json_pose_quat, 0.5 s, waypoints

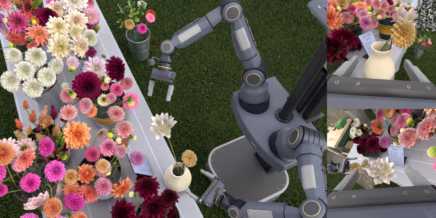R 542 -267 387, 51 63 -59, 45 -78 -44, 110. L 534 117 202, 43 -87 -25, -90 -44 0, 110. Camera 841 488 1608, -20 -48 -86, -91 41 -1
{"right": {"position": [0.542, -0.267, 0.387], "rotation": [0.303, -0.881, -0.137, -0.337], "gripper": 0.110}, "left": {"position": [0.534, 0.117, 0.202], "rotation": [0.325, 0.671, -0.417, 0.520], "gripper": 0.110}}

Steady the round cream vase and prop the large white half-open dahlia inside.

{"right": {"position": [0.542, -0.267, 0.386], "rotation": [0.303, -0.881, -0.136, -0.337]}, "left": {"position": [0.528, 0.129, 0.213], "rotation": [0.327, 0.670, -0.417, 0.520]}}
